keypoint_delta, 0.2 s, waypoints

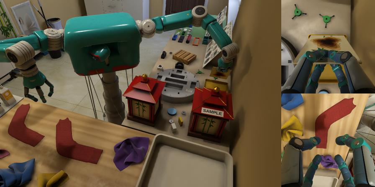R -440 536 596, 0 100 -1, 84 1 55, 42, tips 0 -28 123, 28 0 123, 0 27 123, -27 0 123. L 516 700 1016, 16 88 44, 88 -34 34, 2, tips 0 7 123, 7 0 122, 0 -9 123, -9 0 123. Base. Camera 872, -2 66 75, 100 2 0

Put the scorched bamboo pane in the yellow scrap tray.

R500500500496500497504500502t500501499i500500500m500500500r500500500 L498507499497501499505498502t500482488i475502481m499524484r525502482 B500500500
